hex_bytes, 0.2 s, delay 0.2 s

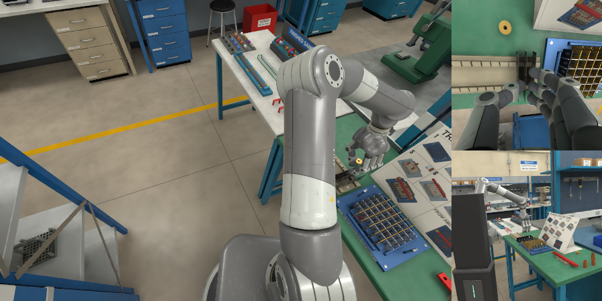R 513 702 435, 6 99 -14, 35 -16 -92, 4, tips 0 -15 176, 30 13 178, 0 12 178, -30 13 178. Base. Camera 816, 0 81 58, 100 0 0

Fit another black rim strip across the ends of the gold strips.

7F97DD8767F7803802F89800800800800800800800800800800800800800800800
